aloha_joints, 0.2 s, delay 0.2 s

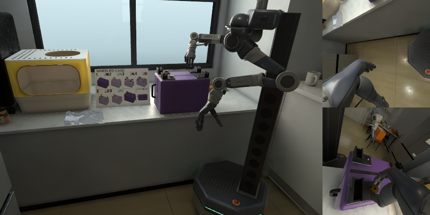R joints 52 75 -85 70 112 -88 -87, 483 -237 978, -1 2 -100, -22 98 2, 20, tips 15 30 124, 23 65 125, 6 64 125, -10 42 56, -22 42 51. L joints -13 -57 17 129 0 -63 -1, 128 305 812, -44 26 -86, -90 -4 44, 96, tips 15 12 123, 21 -106 124, 4 -106 125, -13 -107 122, -28 -104 102. Torso joints 638. Base. Camera -150 1357 1392, 44 -80 -41, -87 -50 3
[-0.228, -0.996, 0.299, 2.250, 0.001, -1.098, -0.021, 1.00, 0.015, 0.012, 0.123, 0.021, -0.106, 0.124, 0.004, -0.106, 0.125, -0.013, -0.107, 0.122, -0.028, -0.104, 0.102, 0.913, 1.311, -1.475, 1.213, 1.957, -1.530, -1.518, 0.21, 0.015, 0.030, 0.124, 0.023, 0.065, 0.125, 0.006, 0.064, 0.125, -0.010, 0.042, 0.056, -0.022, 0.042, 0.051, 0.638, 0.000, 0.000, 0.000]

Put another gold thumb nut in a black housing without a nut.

[-0.228, -0.996, 0.299, 2.250, 0.001, -1.098, -0.021, 1.00, 0.015, 0.012, 0.123, 0.021, -0.106, 0.124, 0.004, -0.106, 0.125, -0.013, -0.107, 0.122, -0.028, -0.104, 0.102, 0.915, 1.305, -1.478, 1.223, 1.952, -1.523, -1.511, 0.05, 0.015, 0.040, 0.121, 0.023, 0.060, 0.123, 0.006, 0.059, 0.123, -0.010, 0.042, 0.056, -0.021, 0.041, 0.052, 0.638, 0.000, 0.000, 0.000]
